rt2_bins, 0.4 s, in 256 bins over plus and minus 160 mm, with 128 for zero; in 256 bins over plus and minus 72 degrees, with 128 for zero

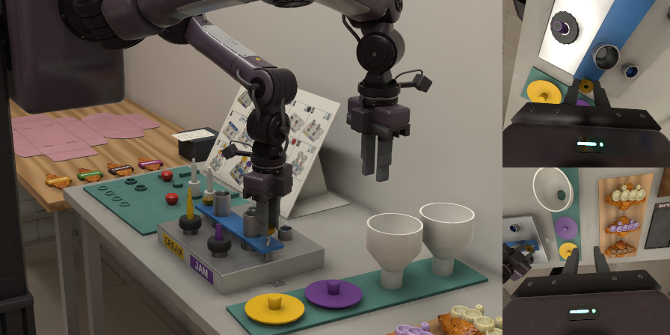R 475 -361 1145, 0 0 -100, 1 -100 0, 28. L 413 -111 963, 0 0 -100, 90 44 0, 27. Base. Camera -366 -1400 1613, 47 82 -33, 87 -50 -1

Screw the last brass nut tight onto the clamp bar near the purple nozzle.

0 128 128 128 128 128 128 191 128 129 128 128 128 128 255 128 128 128
